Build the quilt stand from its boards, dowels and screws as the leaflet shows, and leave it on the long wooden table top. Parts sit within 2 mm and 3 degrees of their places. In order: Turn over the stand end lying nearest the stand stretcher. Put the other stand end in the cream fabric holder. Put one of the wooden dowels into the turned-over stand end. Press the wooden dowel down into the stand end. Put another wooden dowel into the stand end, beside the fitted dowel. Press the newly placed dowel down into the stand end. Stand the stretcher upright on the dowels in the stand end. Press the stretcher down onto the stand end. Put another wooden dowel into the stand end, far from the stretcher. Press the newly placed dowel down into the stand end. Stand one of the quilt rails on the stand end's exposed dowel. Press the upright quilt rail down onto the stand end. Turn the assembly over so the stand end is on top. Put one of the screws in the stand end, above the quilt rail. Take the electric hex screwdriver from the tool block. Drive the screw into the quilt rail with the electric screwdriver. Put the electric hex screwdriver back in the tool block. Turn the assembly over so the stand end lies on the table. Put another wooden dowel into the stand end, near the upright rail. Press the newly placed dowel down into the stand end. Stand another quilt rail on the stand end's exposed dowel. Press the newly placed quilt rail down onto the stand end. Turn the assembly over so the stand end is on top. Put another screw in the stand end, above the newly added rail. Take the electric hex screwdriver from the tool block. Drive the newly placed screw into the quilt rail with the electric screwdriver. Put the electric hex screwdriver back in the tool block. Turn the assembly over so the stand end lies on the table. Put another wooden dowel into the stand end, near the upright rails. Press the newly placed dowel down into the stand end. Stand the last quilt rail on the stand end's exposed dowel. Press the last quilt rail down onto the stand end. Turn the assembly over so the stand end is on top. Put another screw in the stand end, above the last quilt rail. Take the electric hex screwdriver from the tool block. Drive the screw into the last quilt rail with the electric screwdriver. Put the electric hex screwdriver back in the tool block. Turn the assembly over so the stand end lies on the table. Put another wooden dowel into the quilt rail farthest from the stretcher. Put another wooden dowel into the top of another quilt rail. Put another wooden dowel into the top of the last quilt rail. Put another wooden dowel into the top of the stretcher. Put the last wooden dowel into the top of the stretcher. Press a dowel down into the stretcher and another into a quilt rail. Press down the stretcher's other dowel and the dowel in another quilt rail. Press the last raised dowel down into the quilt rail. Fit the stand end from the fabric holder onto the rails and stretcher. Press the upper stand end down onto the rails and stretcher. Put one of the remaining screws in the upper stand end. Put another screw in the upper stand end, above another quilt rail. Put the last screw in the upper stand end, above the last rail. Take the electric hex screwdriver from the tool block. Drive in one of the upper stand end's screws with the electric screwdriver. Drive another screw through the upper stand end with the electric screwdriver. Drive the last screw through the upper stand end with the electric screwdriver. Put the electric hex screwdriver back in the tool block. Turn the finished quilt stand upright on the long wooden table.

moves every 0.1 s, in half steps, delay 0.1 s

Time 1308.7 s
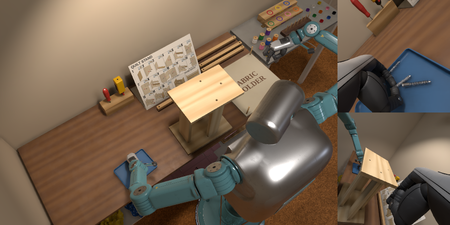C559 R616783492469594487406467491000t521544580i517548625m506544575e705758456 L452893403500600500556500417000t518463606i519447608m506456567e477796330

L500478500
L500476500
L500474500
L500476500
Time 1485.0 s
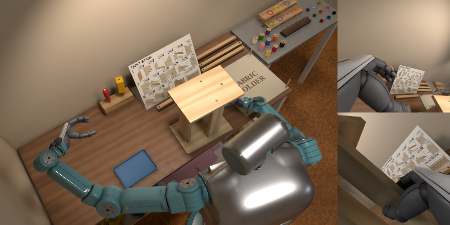C559 R565847472415495448448500585017t515530624i521563625m504561626e652838415 L421769396585530543550479416064t515493624i521414625m504414625e446788326

Rt500504500i500496500m500501499
Rt500499500i500495500
Rt501509497i500495498m500495498
Rt502526490i499484493m500489496
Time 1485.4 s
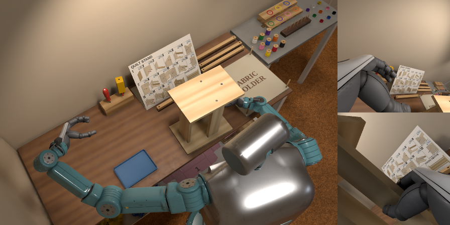C559 R565847472415495448448500585015t515530624i521560626m504561625e652838415 L421769396585530543550479416064t515493624i521414625m504414625e446788326

Rt505540480i499476487m501485494
Rt505541479i499474487m501485494
hold
hold
Rt506540478
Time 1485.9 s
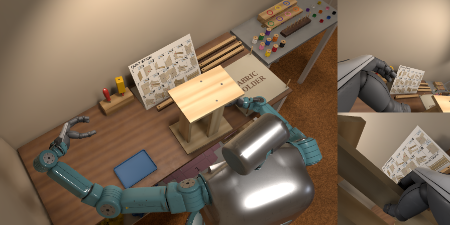C559 R565847471415495448448499585011t515533624i519559625m504559625e652838415 L421768396585530543550479416064t515493624i521414625m504414625e446788326

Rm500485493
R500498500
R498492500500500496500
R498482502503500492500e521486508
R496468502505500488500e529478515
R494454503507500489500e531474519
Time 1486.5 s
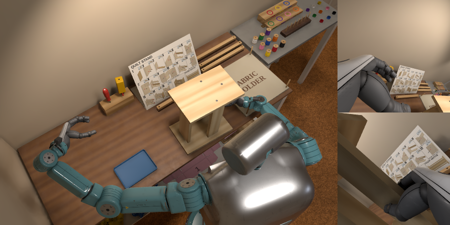C559 R564846472415501448448501585011t512533623i519559625m503560625e656836416 L421769397585530543550479416064t515493624i521414625m504414625e446788326

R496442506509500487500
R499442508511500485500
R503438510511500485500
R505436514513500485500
